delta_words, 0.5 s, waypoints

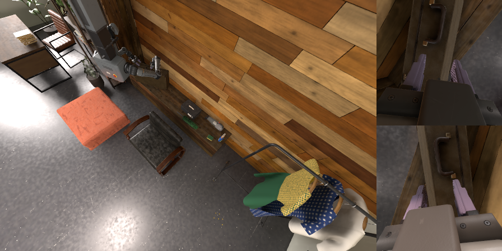R -462 1630 1853, -37 85 38, 25 -31 92, 50. L -665 1630 1909, 50 85 14, -26 30 -92, 50. Base. Camera 2123, 7 89 45, 100 -8 0

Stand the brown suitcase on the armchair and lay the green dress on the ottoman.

R left 43 down 76 away 49 cw 1 close 12 L right 77 down 77 away 18 cw 1 close 12 B500500500
